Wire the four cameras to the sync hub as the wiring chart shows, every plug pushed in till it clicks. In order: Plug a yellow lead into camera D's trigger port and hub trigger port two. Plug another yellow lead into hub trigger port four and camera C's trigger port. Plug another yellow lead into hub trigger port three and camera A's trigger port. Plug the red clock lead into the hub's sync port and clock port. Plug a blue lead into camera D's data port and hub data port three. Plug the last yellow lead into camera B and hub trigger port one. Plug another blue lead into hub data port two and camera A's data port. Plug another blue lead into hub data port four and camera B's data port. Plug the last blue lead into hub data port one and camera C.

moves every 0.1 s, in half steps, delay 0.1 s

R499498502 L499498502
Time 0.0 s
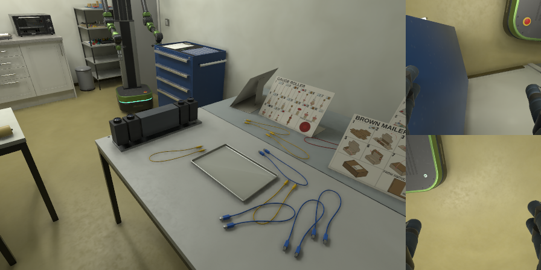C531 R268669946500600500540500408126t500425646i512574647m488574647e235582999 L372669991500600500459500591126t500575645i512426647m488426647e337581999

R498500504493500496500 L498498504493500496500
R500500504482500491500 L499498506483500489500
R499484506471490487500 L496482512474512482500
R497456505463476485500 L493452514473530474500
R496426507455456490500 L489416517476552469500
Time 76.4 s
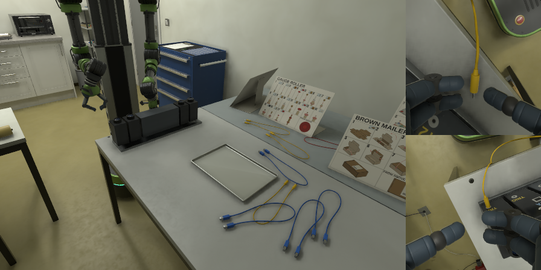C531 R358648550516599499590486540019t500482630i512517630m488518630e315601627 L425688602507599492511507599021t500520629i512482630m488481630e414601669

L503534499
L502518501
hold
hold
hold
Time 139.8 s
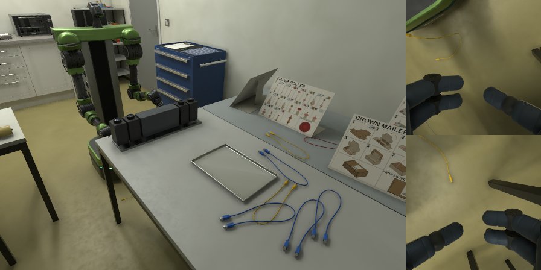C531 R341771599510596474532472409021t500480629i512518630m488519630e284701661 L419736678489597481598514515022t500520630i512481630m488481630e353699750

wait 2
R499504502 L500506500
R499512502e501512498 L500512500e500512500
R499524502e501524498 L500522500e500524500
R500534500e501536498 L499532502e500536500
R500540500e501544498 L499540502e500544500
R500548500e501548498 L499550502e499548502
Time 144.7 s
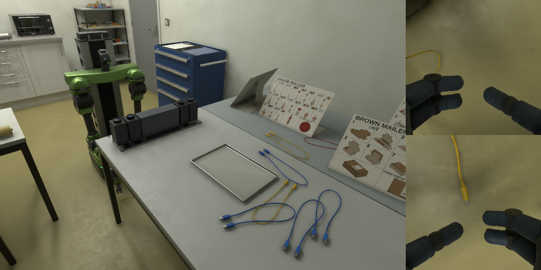C531 R342853600507597478535477409021t500480629i512518630m488519630e287777658 L419814678489597481598514515022t500520630i512481630m488481630e353777750

R520564501514486514500
R514550501511490512500
R512536502508492509500
hold
R503508500
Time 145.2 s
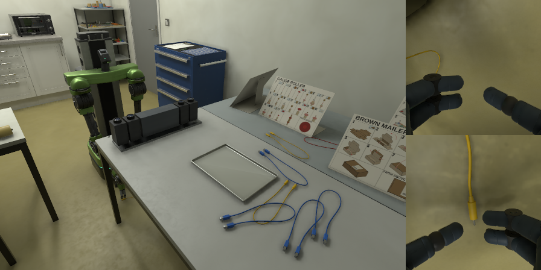C531 R345866600499599488546490412021t500480629i512518630m488519630e299774647 L419814678489597481598514515022t500520630i512481630m488481630e353777750

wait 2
R500498500
hold
R500502500
R499510502
R500518500
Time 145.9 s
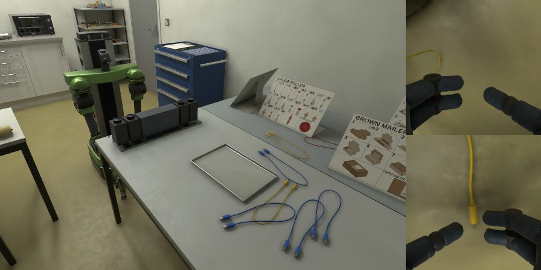C531 R346867600498599489547491412021t500480629i512518630m488519630e300773646 L419814678489597481598514515022t500520630i512481630m488481630e353777750

R503526500502498501500
R504528498
R504526498
R501518498
hold
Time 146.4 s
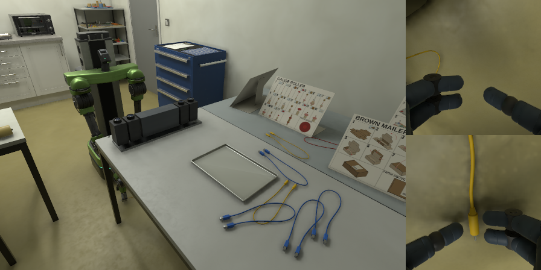C531 R346873600497599490547492412021t500480629i512518630m488519630e304771643 L419814678489597481598514515022t500520630i512481630m488481630e353777750

R500502500
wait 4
R501500498
hold
hold
R501498498
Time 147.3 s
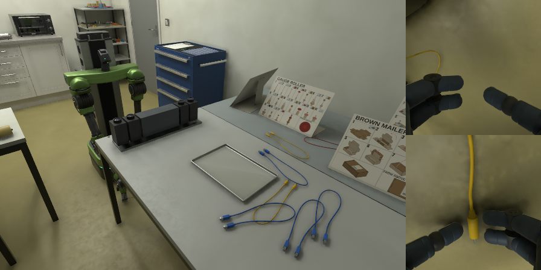C531 R346874600497599490547492412021t500480629i512518630m488519630e305771641 L419814678489597481598514515022t500520630i512481630m488481630e353777750

hold
hold
R499500502
R499502502
R499504502498500499500
R500506500
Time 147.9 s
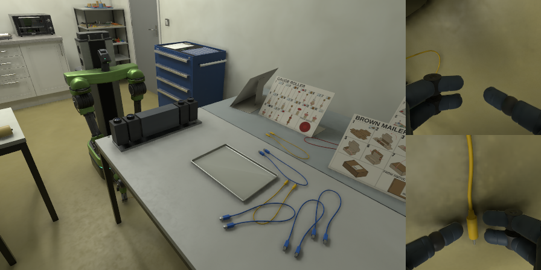C531 R346874599497599490547492412021t500480629i512518630m488519630e305771641 L419814678489597481598514515022t500520630i512481630m488481630e353777750

R499508502
R499508502
R499508502
R500498500t500499501
Rt500498502
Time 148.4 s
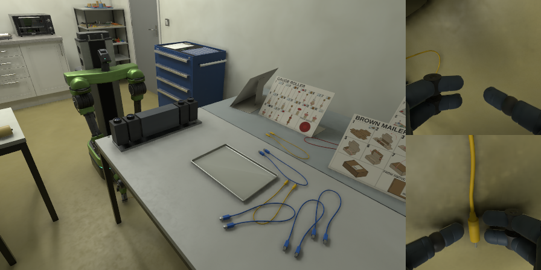C531 R346875600498599489547492412020t500481628i512518630m488519630e305770641 L419814678489597481598514515022t500520630i512481630m488481630e353777750

hold
Rt500498502
hold
R500500500
hold
Rt500504500i500495500m500495500
Rt500505500
R500502500t500505500
